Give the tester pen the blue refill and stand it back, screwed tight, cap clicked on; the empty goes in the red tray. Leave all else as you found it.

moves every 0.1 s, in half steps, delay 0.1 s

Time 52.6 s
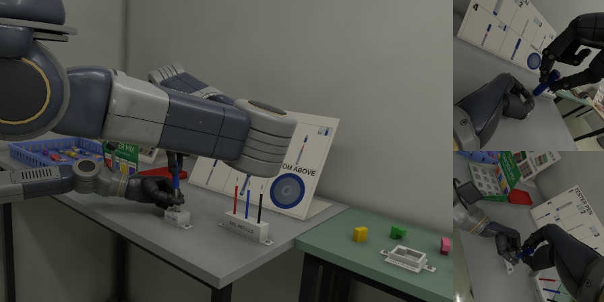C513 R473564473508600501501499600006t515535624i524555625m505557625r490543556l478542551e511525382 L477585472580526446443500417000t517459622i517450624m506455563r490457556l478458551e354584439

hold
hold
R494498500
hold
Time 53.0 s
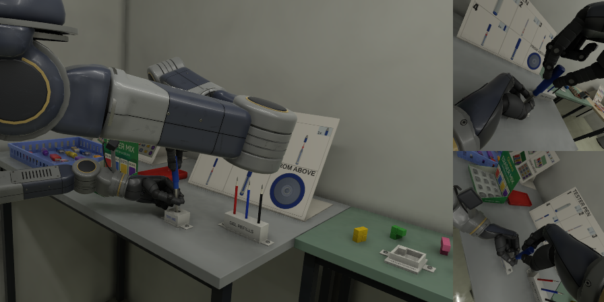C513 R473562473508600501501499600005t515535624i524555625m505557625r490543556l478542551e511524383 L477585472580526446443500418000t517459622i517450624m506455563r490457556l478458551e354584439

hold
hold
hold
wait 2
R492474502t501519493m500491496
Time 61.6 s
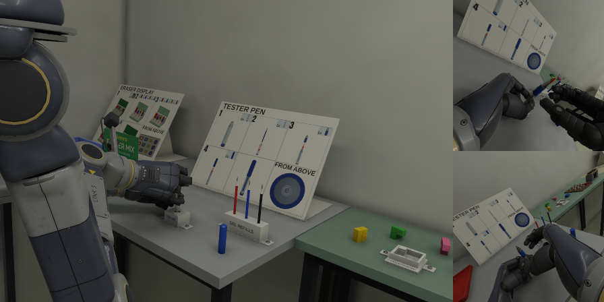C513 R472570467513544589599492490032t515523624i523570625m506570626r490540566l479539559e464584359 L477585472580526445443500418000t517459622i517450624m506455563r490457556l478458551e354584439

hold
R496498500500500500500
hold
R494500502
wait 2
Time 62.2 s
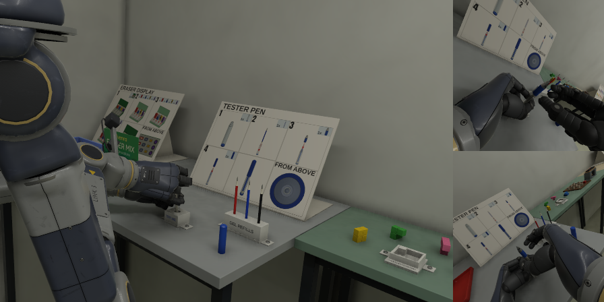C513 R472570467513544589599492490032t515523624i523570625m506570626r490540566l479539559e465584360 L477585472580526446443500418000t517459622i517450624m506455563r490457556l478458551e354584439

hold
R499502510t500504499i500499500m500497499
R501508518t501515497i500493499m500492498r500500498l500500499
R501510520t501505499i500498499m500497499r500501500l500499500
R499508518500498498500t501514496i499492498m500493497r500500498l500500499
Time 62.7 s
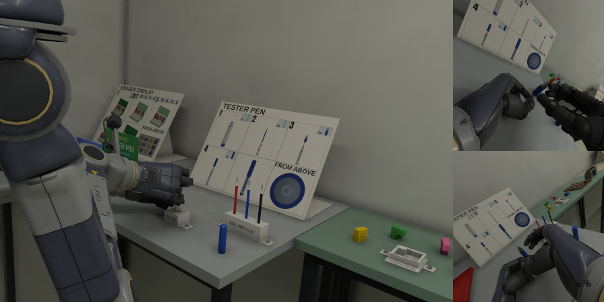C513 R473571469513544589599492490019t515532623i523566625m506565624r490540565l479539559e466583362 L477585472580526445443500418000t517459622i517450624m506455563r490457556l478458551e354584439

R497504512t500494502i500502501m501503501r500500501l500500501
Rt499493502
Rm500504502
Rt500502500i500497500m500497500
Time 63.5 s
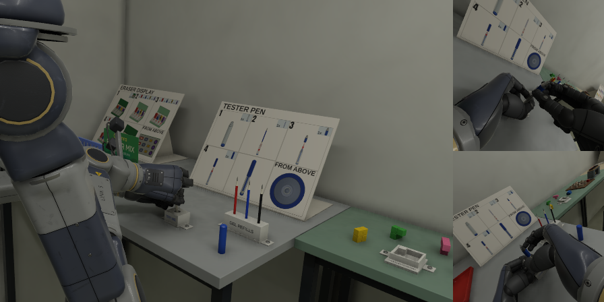C513 R474572471512544589599491490015t515532624i523562626m506562625r490540566l478539560e467582362 L477585472580526446443500418000t517459622i517450624m506455563r490457556l478458551e354584439

Rt500503500m500495500
Rt500503500i500500499m500501500
Rt500503500m500501499
Rt500504501m500501500
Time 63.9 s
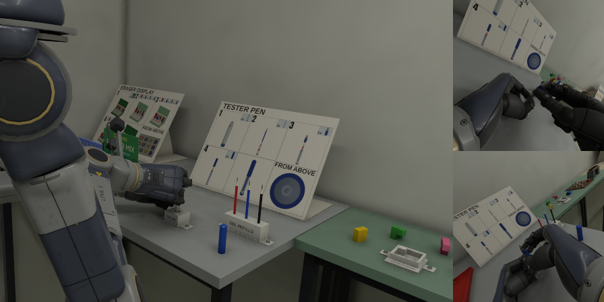C513 R474572471513544589599491490009t515536624i524561625m506560625r490540566l478539560e467582362 L477585472580526446443500418000t517459622i517450624m506455563r490457556l478458551e354584439

Rt500504500
Rt500500499
Rt501514494i499493498m499492496r500500499l501500499
Rt503528487i498486495m499485493r500500497l501500497
Rt505536480i497481492m499481490
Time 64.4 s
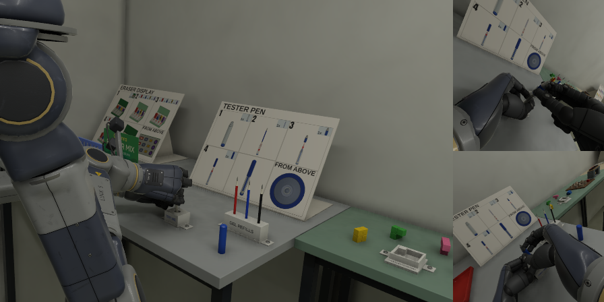C513 R474572471512544589599491491006t515539624i524561625m506559625r490540565l479539559e467582362 L477585472580526446443500418000t517459622i517450624m506455563r490457556l478458551e354584439

R496500502500498500500m499483491r500500497l501500497
R500500502498486500500i496481492m497482490r500500497
R502498504498470498500t507531483i496480492m496481489l501501498e489508453
R502500504498464498500r500500497l500500498
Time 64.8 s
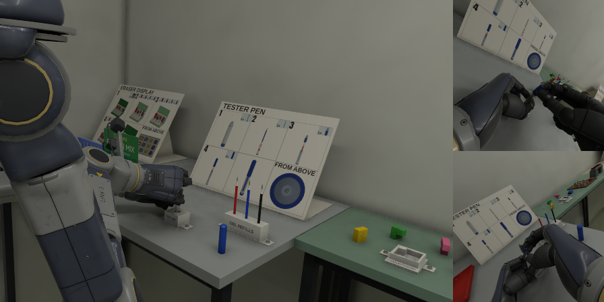C513 R474572471506545589600492498002t513543622i523561625m509559625r490540561l479539555e465584357 L477585472580526446444500417000t517459622i517450624m506455563r490457556l478458551e354584439

R502500504498462500500
R500498506496462500500i497480491m501482490r500501497l500500498
R496498508498462498500t508527485i496480491m502486493l500501498e552480471
R496496508498462498500t506529483i496480492r500501498
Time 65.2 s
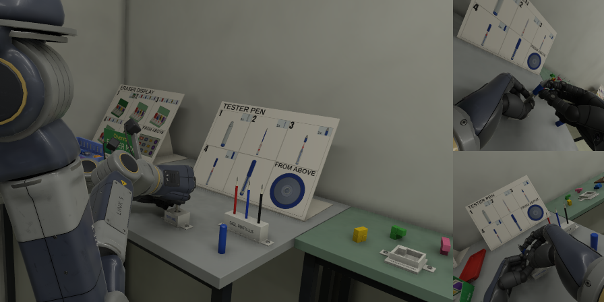C513 R475572471484547587597492522000t514547621i524560625m505550620r490540559l479540553e466584350 L477585472580526446444500417000t517458622i517450624m506455563r490457556l478458551e354584440

R494496508498460498500r500501498l500501499
R492498506498460498500i498479491l500501499
R492498506498460500500i496477490m502495497r499501499
R492498508496460500500r499502499l500501499
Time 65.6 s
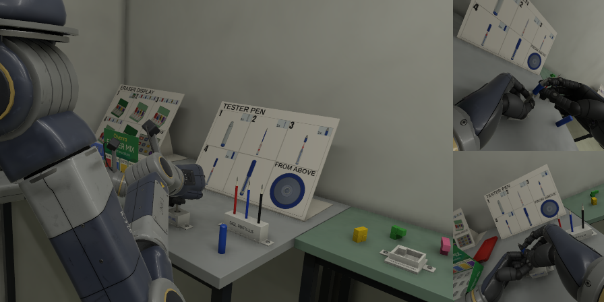C513 R476572471459548577586492550000t515549621i523562626m504545619r490542556l478541551e489570344 L477585472580526446444500417000t518458622i517450624m506455563r490457556l478458551e354584439

R491498511496464498500
R487496509500476498500
hold
hold
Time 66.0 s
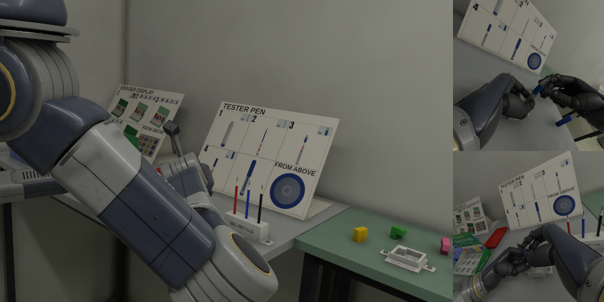C513 R477572471445550567575493566000t517548621i527560626m506545619r490543556l478542551e502557344 L477585472580526446444500417000t518458622i517450624m506455563r490457556l478458551e354584439

hold
R494498502500500500500
hold
Rt502530482m499495498
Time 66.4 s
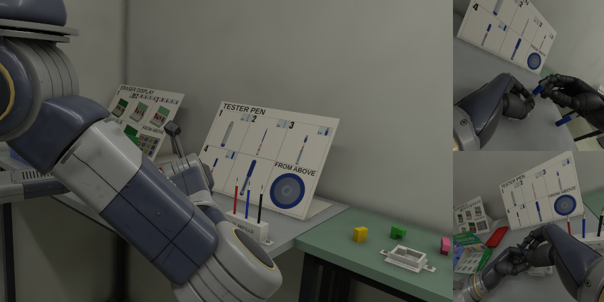C513 R477572470445550567575494566000t518548621i527560625m506545619r490543556l478542551e503556343 L477585472580526446443500418000t518458622i517450624m506455563r490457556l478458551e354584439

hold
R494498502500500500500
hold
R494498502t503531481i492478491m499495497 Lt502472484
Lt503472483i507531479
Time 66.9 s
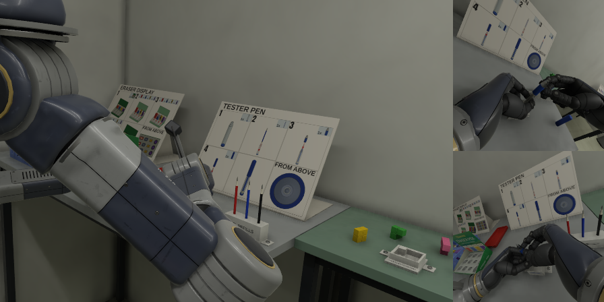C513 R477572470444549567575495566000t518547622i527559625m506544620r490543556l478542551e503556343 L477585472580526445443500418000t518458622i517450624m506455563r490457556l478458551e354584439

R494498502500500500500t503533480m499494496 Li507530479
Lt503473483i507529480
Ri492476490 Lt503475483i507528481
Lt502476484i506527482
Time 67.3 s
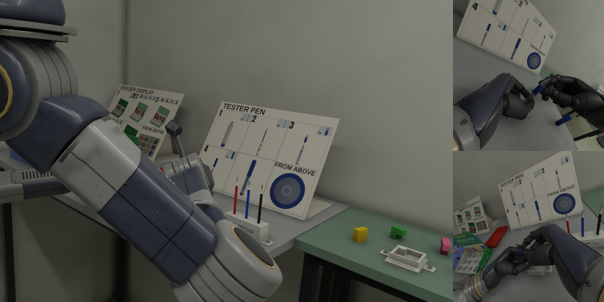C513 R477572470444549567575496566000t518548622i527559626m505540617r490543556l478542551e503556343 L477585471579526445443500418000t518457620i517451623m506455563r490457556l478458551e354584439

Lt502477484i506526482
Rt501520490i496486495m500499499 Lt502476485i506526482
Rt500502499i500499499m500500501 Lt502475486i506527483
Rt500499500i501502500m500502501
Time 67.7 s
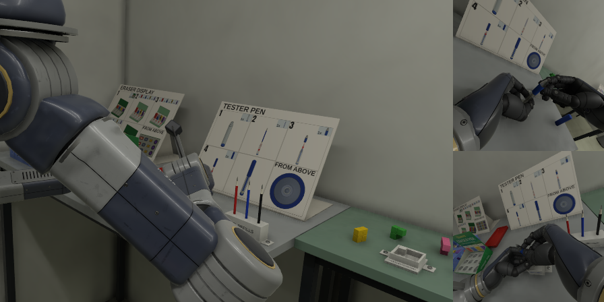C513 R477572470444549567575495566000t517547623i526559626m505540617r490543556l478542551e503556343 L477585471579526445443500418000t518457619i518452622m506455563r490457556l478458551e354584439

Rt500498500i501503500m500503500 Li506527483
Rt500497500i500504500m500505500 Lt502474486i506528482
Rt500490501i499506500m501510503r500499502l500499501 Li506529482
Rt499484501i498508499m501519506r500498504l500498504
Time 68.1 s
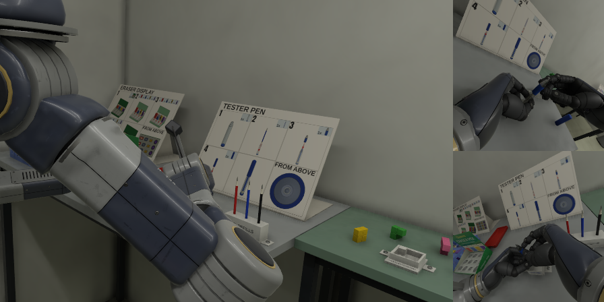C513 R477572470444549567575495566000t518545622i527563626m505543617r490543556l478542551e503556343 L477585471579526445443500418000t517457620i518451622m506455563r490457556l478458551e354584439

Rt498483501i498504499m501518506r501497505l501497504
Rt498488501i498500500m501514505r500499506l501499505 Lt502473486
Rt499495501i499498500 Lt503472486i506530481
R492498502496500492500m500504502r500500504l501500503
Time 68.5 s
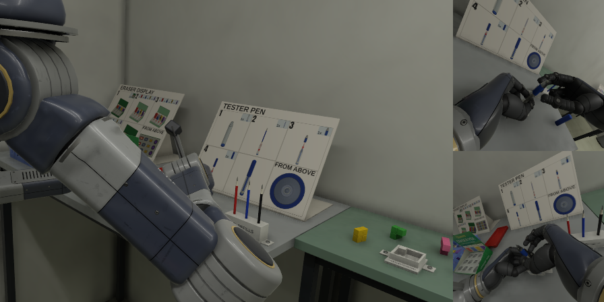C513 R477572470444549567575495566023t516528624i524568626m506563624r490541562l478539556e503556343 L477585471579526445443500418000t517458620i518451623m506455563r490457556l478458551e354584439

R483494509489504483500l501499502
R479490513481510479500r500500502l500500502
R483492509477512479500r500500501
R488494505475514479500l500500501
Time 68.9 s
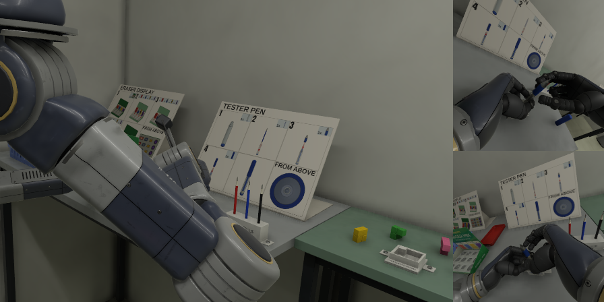C513 R475572471452560564577493564024t515527624i524566625m506566625r490540565l479539559e503557348 L477585471579526445443500418000t517458621i518451623m506455563r490457556l478458551e354584439

R490494503475514479500e516474561
R490494505475514479500e516468565
R490494505475514479500e512466569
R490496505475514481500e504466574
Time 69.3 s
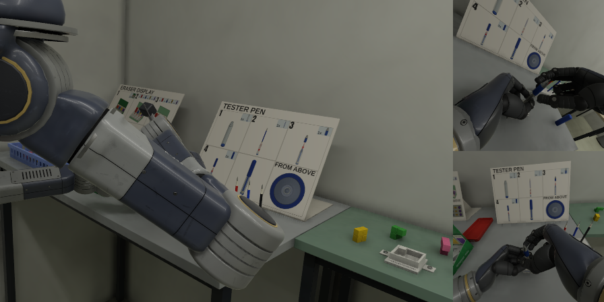C513 R475571472470579554582493556024t515527624i524566625m506566625r490540566l479539560e506550365 L477585471579526445443500418000t517458621i518451623m506455563r490457556l478458551e354584439

R490496505473514482500e500464574
R492496506473514482500e494464574
R490498507473514484500e488466573
R490498507473514484500e484464571
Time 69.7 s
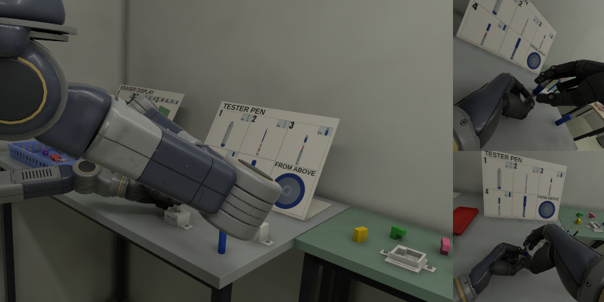C513 R474571472486591540587492549024t515527624i524566625m506566625r490540566l479539560e505543382 L477585471579526445443500418000t517458621i518451623m506455563r490457556l478458551e354584439

R492496506471514486500
R492496506471514486500
R490498507471514486500
R490498509471514486500
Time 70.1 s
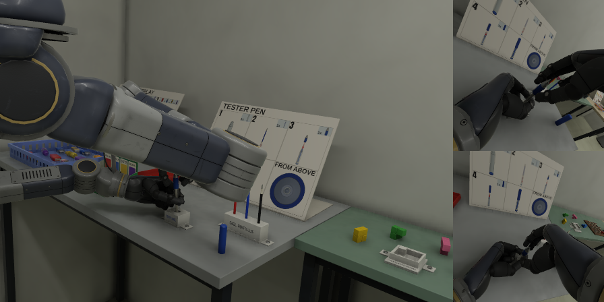C513 R474571472499598520591492541024t515527624i524566625m506566625r490540566l479539560e500536396 L477585471579526445443500418000t517458621i518451623m506455563r490457556l478458551e354584439

R492498508471514488500
R492498506477530491500t500503500i500499500m500498500
R494498504492560496500t500510498i499496499m500495498r500500499l500500499e449476557
R492500502502584498500t500503499i500498499m500498499r500500501l501500500e452430561
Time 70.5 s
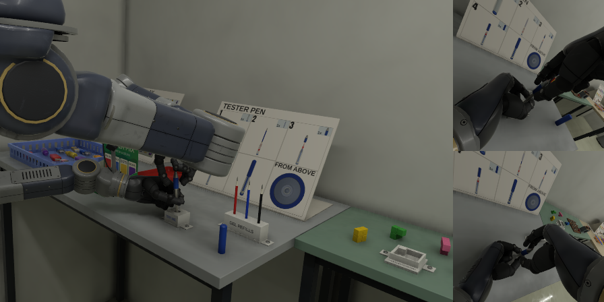C513 R474571473507600501597493523021t515529624i524566625m506565625r490540566l479539560e490531408 L477585471579526445443500418000t517458621i518451623m506455563r490457556l478458551e354584439

R494500502508598498500t500499500i500499500m500501500r500500501e449394559
R498498502510606499500m500502501l500500501e439396554
R498496502510608499500e429420544 Le498500498
R496496502508598500500e426448537
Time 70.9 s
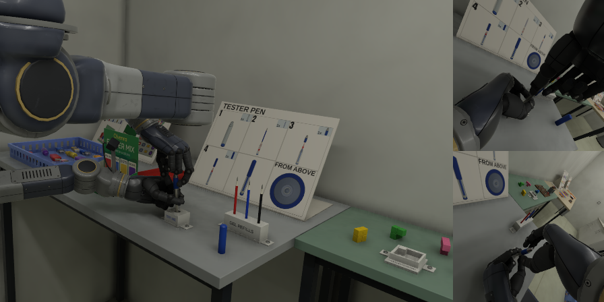C513 R474572473509600501591492460018t515531624i524564625m506564625r490540566l479539560e481515418 L477585471579526445443500418000t517458621i518451623m506455563r490457556l478458551e354584439

R494496502506558502500
R494496502502518502500
hold
hold
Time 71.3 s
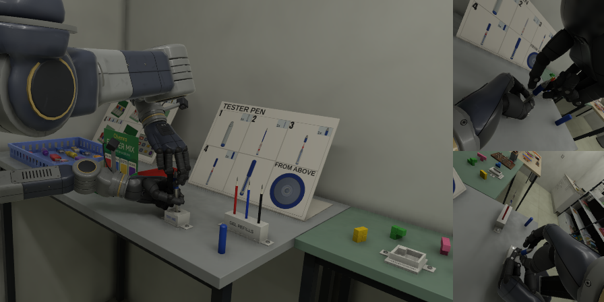C513 R474571473509600501563495423019t515530624i524564625m506564625r490540567l479539560e472508422 L477585471579526445443500418000t517458621i518451623m506455563r490457556l478458551e354584439

hold
R496500500
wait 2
R494500500m500499500
R496500500t500504500i500496500m500495500
R496500500500500502500e498496502
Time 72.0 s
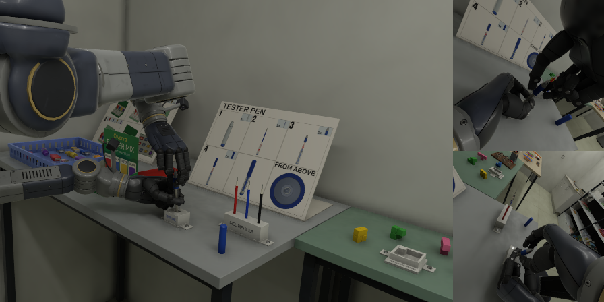C513 R474571473508600501564495423017t515531624i524563625m506563625r490540567l479539560e472508422 L477585471579526445443500418000t517458621i518451623m506455563r490457556l478458551e354584439

Rt500504500i500496500m500495500
R496498500500498500500t500504500i500496500m500495500
Ri500496500m500495500
R496498502498492500500t500502500i500495500m500495500
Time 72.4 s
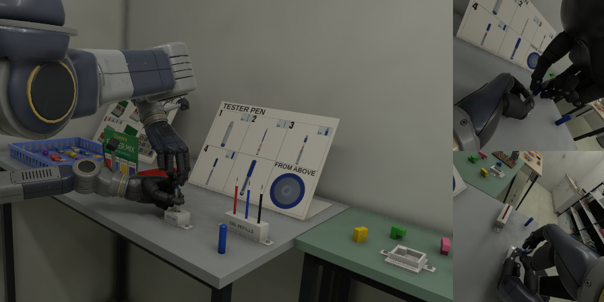C513 R474571473507600501564496424007t515535624i524558625m506556625r490540567l479539560e473507422 L477585471579526445443500418000t517458621i518451623m506455563r490457556l478458551e354584439

R496498500496454498500t500499500i500495500m500495500
R494500500494414498500t500501500i500498500m500499500e543464475
R494500500492396500500t500508498i499498499m500497498r500500499l500500499
R494498500492392500500t501515495i498495497m500496496r500500497l501500497e556456461
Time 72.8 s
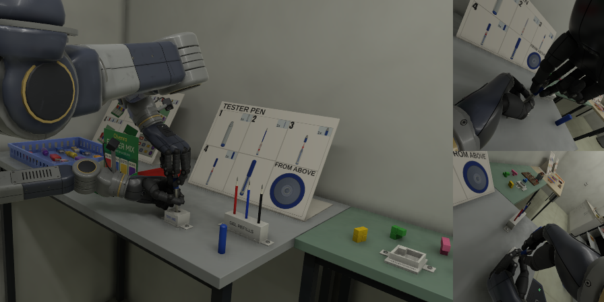C513 R474572473507600501594494468004t516535625i524556626m506553625r490540566l478539560e480501417 L477585471579526445443500418000t517458621i518451623m506455563r490457556l478458551e354584439

R496498500492392498500t501518493i498492496m499494496
R496498500492394498500t500516494i498491496r500500497l501501497e559456444
R496498498492394500500i498490496m500496498r500500497l501500497
R496496498492394500500t498514495i498489496m500498500r500500497l500500498e564468426
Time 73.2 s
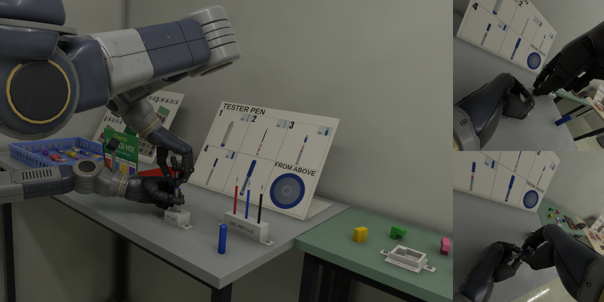C513 R474572473507600500592493538000t518538623i524557625m505550623r490540563l479539556e490494409 L477585471579526445443500418000t518458621i518450623m506455563r490457556l478458551e354584439

R496496500494392500500r500500497l500500498
R496498500494394500500e557486418
R496496500494408500500t495513495i497489496r500501497l500501498e540484431
R496498502494424500500e523486453
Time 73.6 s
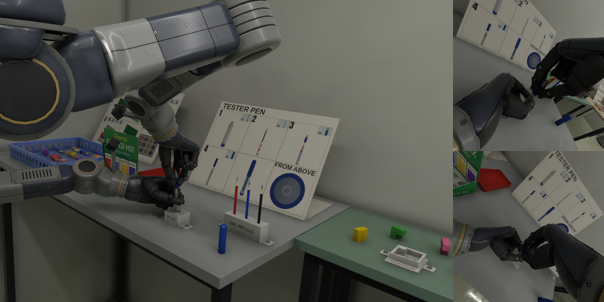C513 R474572472507600500530498595000t517540623i525557625m505551624r490540559l479540554e504488390 L477585471579526445443500418000t518458621i518451623m506455563r490457556l478458551e354584439

R496498502494432500500
R496498502496436500500t501513495i497491497m500495497r499501498l500501498
R496498502496440500500
R494498504496442500500t501511496i498492497m501496498
